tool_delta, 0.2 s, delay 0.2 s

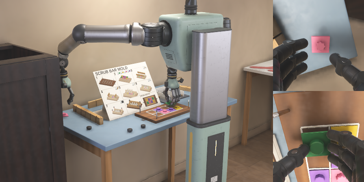R 210 740 2288, -1 100 1, 67 2 -74, 28, tips 0 -24 144, 23 22 147, 0 22 147, -23 22 147. L -429 703 2173, 1 100 0, -96 0 -26, 35, tips 0 27 145, 23 -26 147, 0 -25 147, -23 -26 146. Base. Camera 1638, 0 28 96, 100 1 0

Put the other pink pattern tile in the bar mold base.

R499498516498499501485t500523490i500488496m500487496r500487496 L488503542499500494500t500500500i500500500m500500500r500500500 B500500500
